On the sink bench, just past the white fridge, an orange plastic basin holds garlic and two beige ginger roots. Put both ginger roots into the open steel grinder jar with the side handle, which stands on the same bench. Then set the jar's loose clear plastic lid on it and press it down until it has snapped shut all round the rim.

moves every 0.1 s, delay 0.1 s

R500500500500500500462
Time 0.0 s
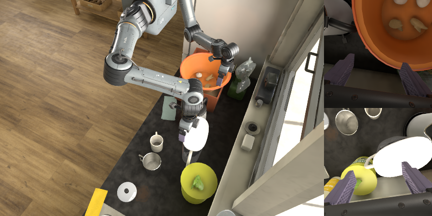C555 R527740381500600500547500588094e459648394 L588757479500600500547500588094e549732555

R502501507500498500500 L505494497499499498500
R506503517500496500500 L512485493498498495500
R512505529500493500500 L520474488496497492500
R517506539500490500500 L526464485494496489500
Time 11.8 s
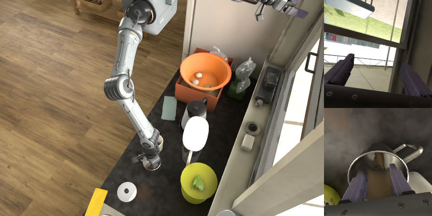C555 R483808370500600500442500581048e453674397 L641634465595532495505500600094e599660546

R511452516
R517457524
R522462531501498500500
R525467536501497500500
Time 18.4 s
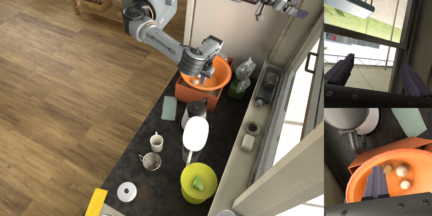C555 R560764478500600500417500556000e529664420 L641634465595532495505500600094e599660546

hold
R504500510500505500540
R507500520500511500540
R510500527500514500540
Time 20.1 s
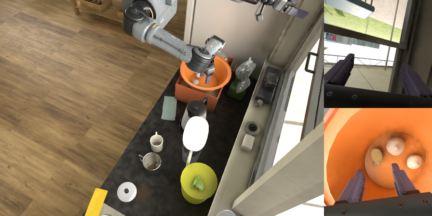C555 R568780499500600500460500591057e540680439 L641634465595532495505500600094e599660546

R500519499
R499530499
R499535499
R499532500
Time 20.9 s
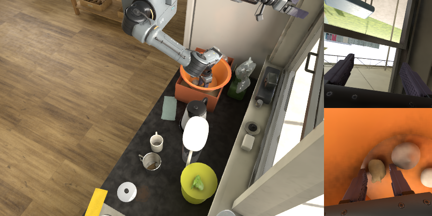C555 R567799499500600500460500591047e538691444 L641634465595532495505500600094e599660546

R500504499500500500460
R499503501
hold
R499501501500500500490
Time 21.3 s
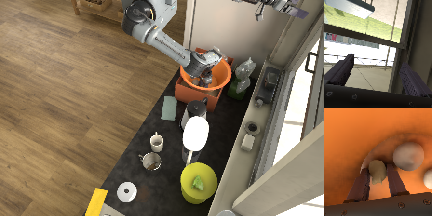C555 R568801498501600500459500591036e537692444 L641634465595532495505500600094e599660546

R499501501500500500490
R499501501500500500490
R499501501500500500490
hold
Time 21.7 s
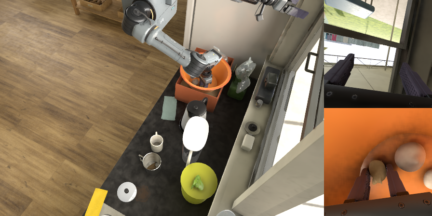C555 R568801498501600500459500591036e537692444 L641634465595532495505500600094e599660546

hold
hold
hold
hold
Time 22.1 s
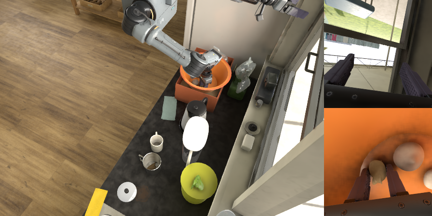C555 R568801498501600500459500591035e537692444 L641634465595532495505500600094e599660546

hold
hold
R499489501
R499475501
R500461499
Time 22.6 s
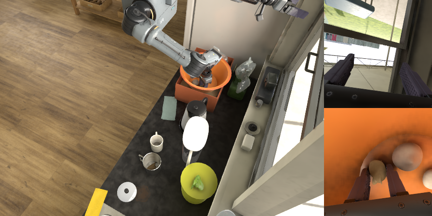C555 R568801498501600500459500591035e537691443 L641634465595532495505500600094e599660546

R498451496500500501500e504471486
R493450489e500468480
R488454481e493470473
R482462472e487467467
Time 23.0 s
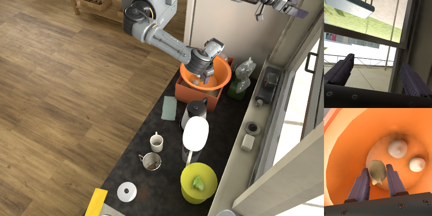C555 R566780496501600500459500591035e538679436 L641634465595532495505500600094e599660546

R477470463e482466466
R473479458e473474462
R472487456e466485462
R471493456e462489464
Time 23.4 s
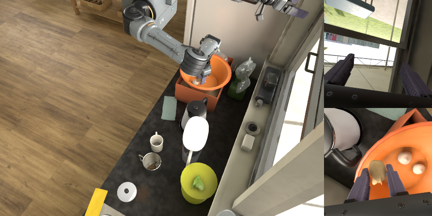C555 R556766481501600500459500591035e529666420 L641634465595532495505500600094e599660546

R471496455
R472498454
R471500455
R471501455
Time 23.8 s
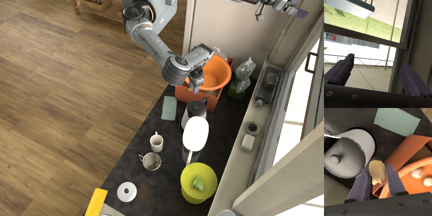C555 R543764461500600500459500591035e509662405 L641634465595532495505500600094e599660546

R471501455
R471500454
R471500455
R471500455
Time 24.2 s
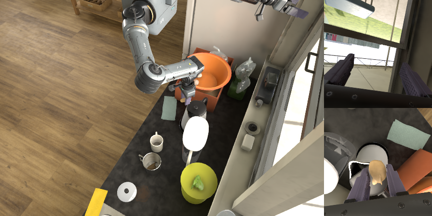C555 R530764441500600500459500591035e484661395 L641634465595532495505500600094e599660546

R471500455
R471500455
R471500454
R471500454
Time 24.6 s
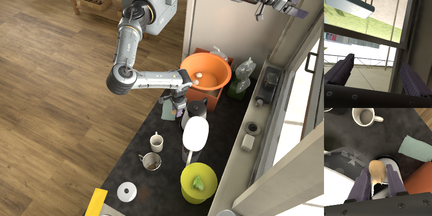C555 R517764421500600501459500591035e458660394 L641634465595532495505500600094e599660546

R472500455
R472500455
R471501454
R471501454
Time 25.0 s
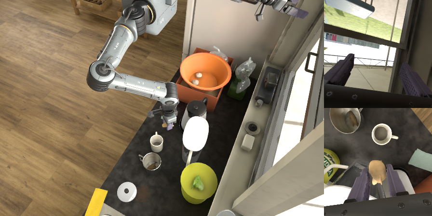C555 R504764401500600501459500591035e439661399 L641634465595532495505500600094e599660546

R472500455
R471500456
R473500458
R479500466
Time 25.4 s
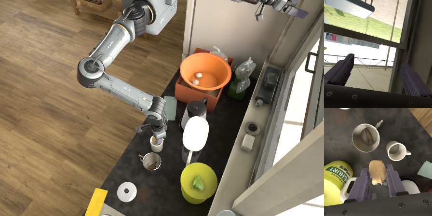C555 R491764381500600501459500591035e430660403 L641634465595532495505500600094e599660546

R485500477
R492500489
R498500496
hold
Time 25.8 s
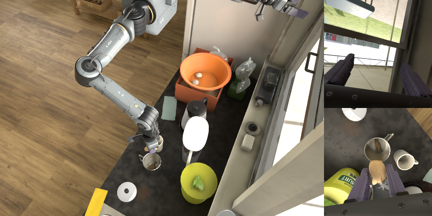C555 R484764370500600500459500591035e428660404 L641634465595532495505500600094e599660546

hold
hold
R500503501e499504500 L500504500e500504500
R500510500e499510500 L500510500e500510500
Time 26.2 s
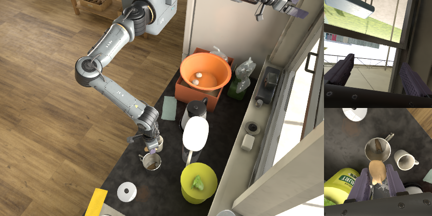C555 R484764370500600500459500591035e428660403 L641634465595532495505501600094e599660546

R499517500e499517500 L500516500e500517500
R500521500e500520500 L500521500e500521500
R500525500e501521499 L500527500e501523502
R500525500e501521499 L500526500e501523502
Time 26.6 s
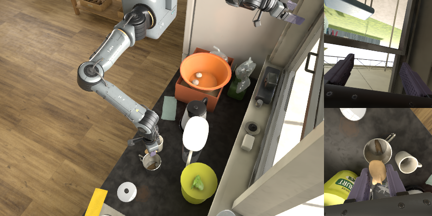C555 R484773370500600500459500591035e428667403 L641643465595532495505501600094e599667546

R500522500e500520500 L500521500e500521500
R501519500e499520500 L500519500e500520500
R500519500e499520500 L500520500e500520500
R500520500e500520500 L500521500e500520500
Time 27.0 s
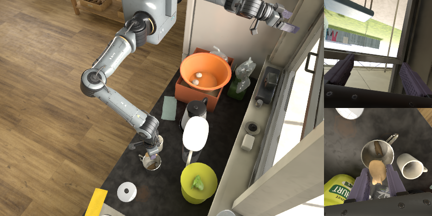C555 R484783370500600500459500591035e429676403 L641653465595532495505500600094e600677546

R500520500e499520500 L500520500e500520500
R500521500e499521500 L500520500e500521500
R500520500e499521500 L500520500e500521500
R500519500e499520500 L500520500e500520500
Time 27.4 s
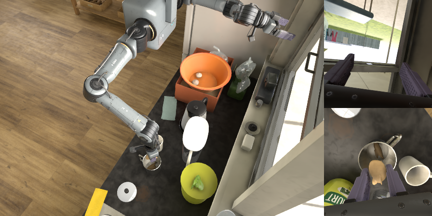C555 R484792370500600500459500591035e429685403 L641662465595532495505500600094e600686546

R500516500e498520501 L500517500e499519499
R500511500e497517501 L500511500e499514498
hold
hold
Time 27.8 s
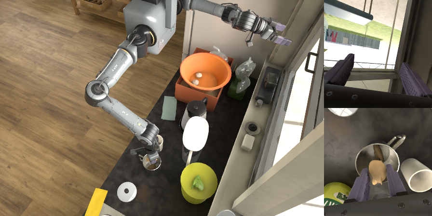C555 R484798370500600500459500591035e428694404 L641668465595532495505500600094e599694546

hold
hold
hold
R499511499
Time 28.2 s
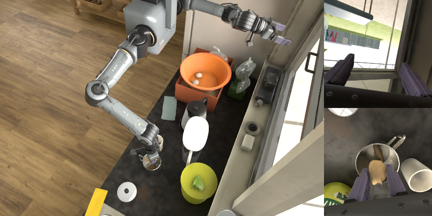C555 R484798370500600500459500591035e428694404 L641668465595532495505500600094e599694546

R499522499
R499534500
R500541500
R500540500
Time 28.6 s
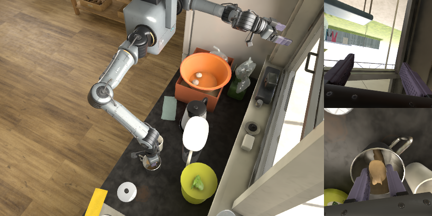C555 R483809370500600501459499591035e432695402 L641668465595532495505500600094e599694546

R500533500
R499524500
R499516500500500500512e510502497
R500509500e509500497
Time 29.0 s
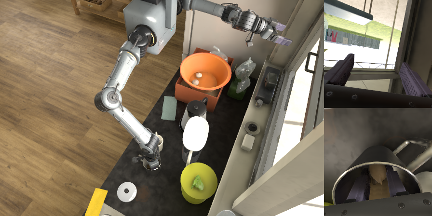C555 R483823370500600501459499591035e440699399 L641668465595532495505500600094e599694546

R501504499
hold
hold
R500500500
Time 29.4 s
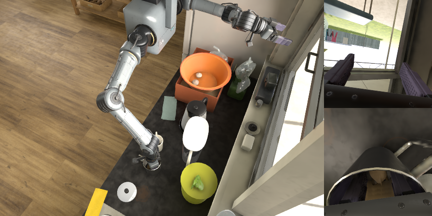C555 R483824370500600500459500591047e442699398 L641668465595532495505500600094e599694546

hold
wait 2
R500489500
R500476500
R500464499
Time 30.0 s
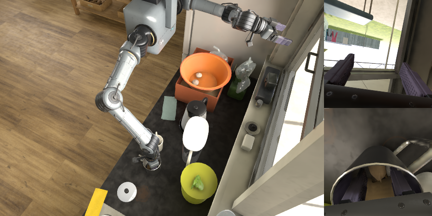C555 R483823370500600501459499591047e441698398 L641668465595532495505500600094e599694546

R499455499
R495452496500500500500
R490456490
R479470479
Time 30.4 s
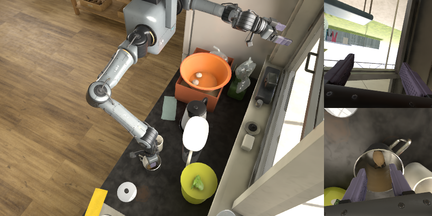C555 R482801369500600500459500591047e430695403 L641668465595532495505500600094e599694546

R470485469
R464495465
R464499464
R464500464
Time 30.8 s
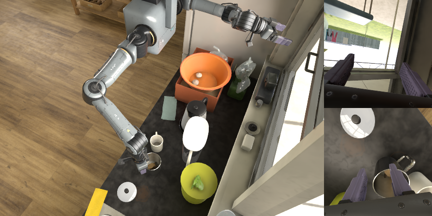C555 R468795355500600500459500591047e425693405 L641668465595532495505500600094e599694546

R465502464
R466511466
R470522471
R479534480
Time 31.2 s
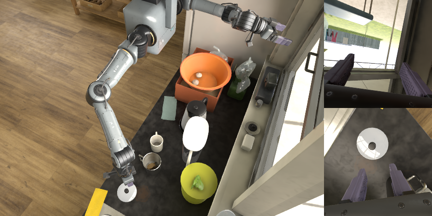C555 R453799340500600501459499591047e430694403 L641668465595532495505500600094e599694546

R489541489
R496536496
R499526500
R500513500
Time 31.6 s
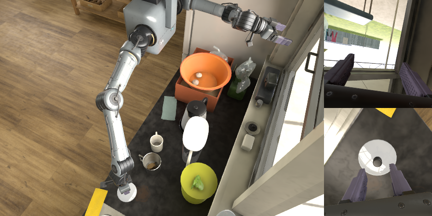C555 R448814336500600501459499591047e441700398 L641668465595532495505500600094e599694546

hold
hold
R501508500
R501515500
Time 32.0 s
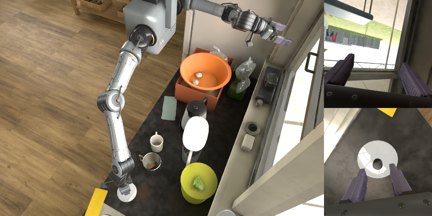C555 R448816336500600500459500591047e442702398 L641668465595532495505500600094e599694546

R501519501
R501518500
R500515500
R500512500500500500460
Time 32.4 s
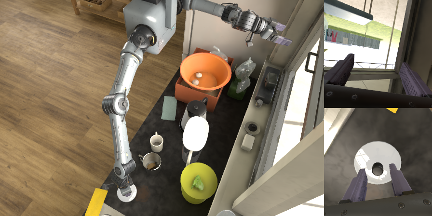C555 R449824336500600501459500591047e447707398 L641668465595532495505500600094e599694546

R500508499500500500460
R500504500499500500460
hold
R500500500500500500466
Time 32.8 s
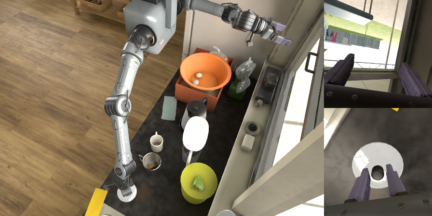C555 R449827336500600500459500591028e449710398 L641668465595532495505500600094e599694546

hold
hold
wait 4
R500488500
R500473500
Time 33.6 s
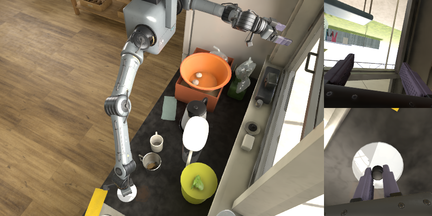C555 R449827336500600500459500591022e449710398 L641668465595532495505500600094e599694546

R499459498
R500451500
R501447502
R503447505
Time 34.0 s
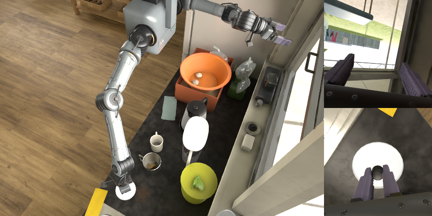C555 R449811336500600499459501591022e439699399 L641668465595532495505500600094e599694546

R514456515
R525468525e476495511
R533482533e481500510
R537494538e488502507
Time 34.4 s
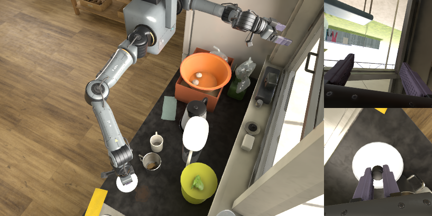C555 R455791342500600499459501591022e427693404 L641668465595532495505500600094e599694546

R539499539
R540501539
R538503538
R536506536
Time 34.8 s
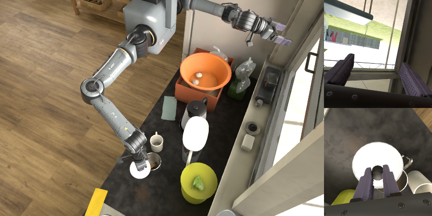C555 R469790356500600500459500591022e423694406 L641668465595532495505500600094e599694546

R526511526
R514515514
R506510505
hold
